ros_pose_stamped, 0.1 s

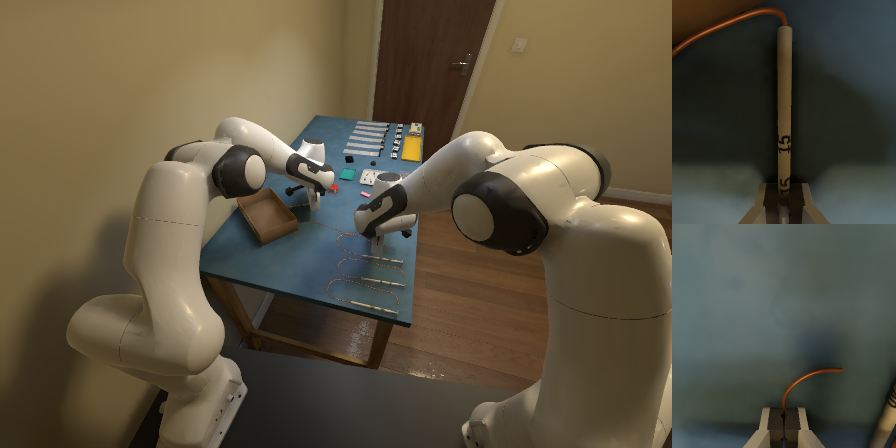R 577 -47 813, 0 0 -100, -100 9 0, 2. L 757 243 815, -3 8 -100, 93 36 0, 7. Camera -83 12 1519, 71 11 -69, 15 -99 0
right_pose: {position: {x: 0.5771, y: -0.0473, z: 0.8133}, orientation: {x: -0.675, y: 0.738, z: -0.001, w: 0.001}}
right_gripper: {position: 0.0016}
left_pose: {position: {x: 0.7570, y: 0.2427, z: 0.8151}, orientation: {x: -0.566, y: -0.823, z: -0.026, w: 0.036}}
left_gripper: {position: 0.0067}

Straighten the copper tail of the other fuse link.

right_pose: {position: {x: 0.5745, y: -0.0568, z: 0.8163}, orientation: {x: -0.675, y: 0.738, z: -0.001, w: 0.001}}
right_gripper: {position: 0.0000}
left_pose: {position: {x: 0.7580, y: 0.2428, z: 0.8361}, orientation: {x: -0.566, y: -0.823, z: -0.026, w: 0.036}}
left_gripper: {position: 0.0005}
